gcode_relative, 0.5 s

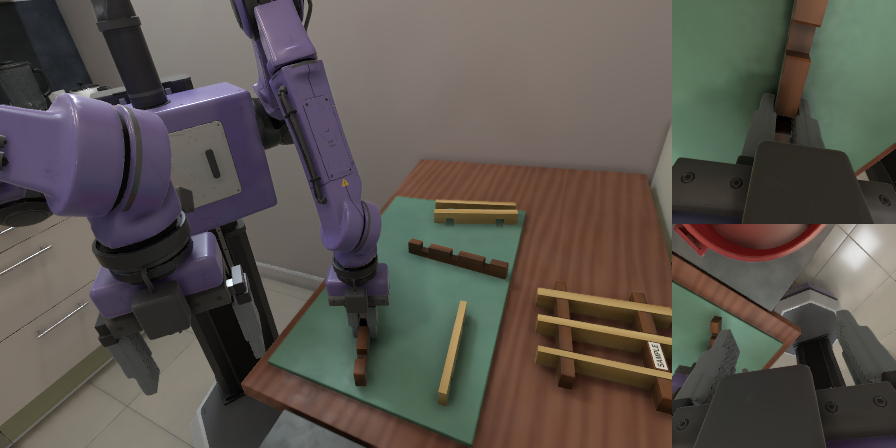R 536 -55 237, 0 1 -100, -21 -98 -1, 94. L 424 181 28, 0 0 -100, -60 -80 0, 19. Base. Camera 835 -24 520, -78 35 -52, 48 87 -14

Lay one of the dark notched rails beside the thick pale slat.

T2 G91 G1 X-0.3 Y2.7 Z24.2 A0.0 B0.0 C0.5 S0.0
